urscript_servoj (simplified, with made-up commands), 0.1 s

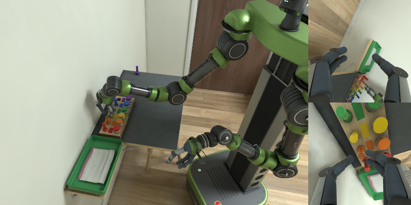R joints 8 39 76 -22 -80 -143, 727 -348 103, 5 4 -100, -69 73 -1, 28, tips 0 -23 145, 12 22 146, -12 22 147. L joints -28 -17 139 -41 -46 -146, 499 110 162, 71 0 -71, 71 0 71, 60, tips 0 39 145, 12 -38 146, -12 -38 147. Torso joints 506. Base. Camera 764 595 1045, -24 -69 -69, -95 33 0
right: servoj([0.1416, 0.6739, 1.3268, -0.3820, -1.3967, -2.4956])
right: rq_move(199)
right: set_thumb([0.000, -0.023, 0.145])
right: set_index([0.012, 0.022, 0.146])
right: set_middle([-0.012, 0.022, 0.147])
left: servoj([-0.4907, -0.2925, 2.4316, -0.7173, -0.8033, -2.5536])
left: rq_move(134)
left: set_thumb([0.000, 0.039, 0.145])
left: set_index([0.012, -0.038, 0.146])
left: set_middle([-0.012, -0.038, 0.147])
set_torso([0.506])
set_base([0.000, 0.000, 0.0000])

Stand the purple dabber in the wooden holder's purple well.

right: servoj([0.1530, 0.6566, 1.3761, -0.4265, -1.4247, -2.5096])
right: rq_move(198)
right: set_middle([-0.012, 0.023, 0.147])
set_base([0.000, 0.000, -0.0001])
